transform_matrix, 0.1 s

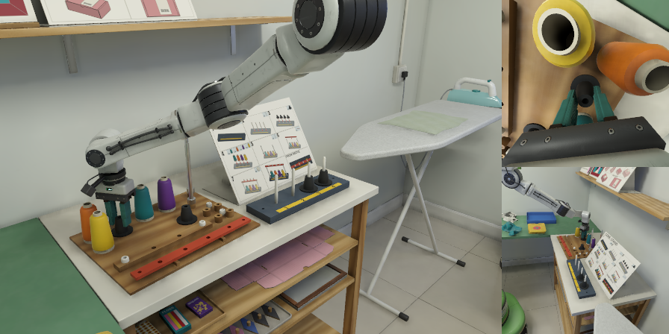R 934 -84 846, 0 0 -100, 98 18 0, 31. Base. Camera 176 641 1396, 40 -84 -38, -91 -42 -2
matrix: -0.182 0.983 -0.003 0.934 0.983 0.182 0.001 -0.084 0.001 -0.002 -1.000 0.846; gripper: 0.031
base: 0.000 0.000 0.000

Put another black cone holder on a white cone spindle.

matrix: -0.181 0.983 -0.001 0.932 0.983 0.181 0.000 -0.084 0.000 -0.001 -1.000 0.854; gripper: 0.026
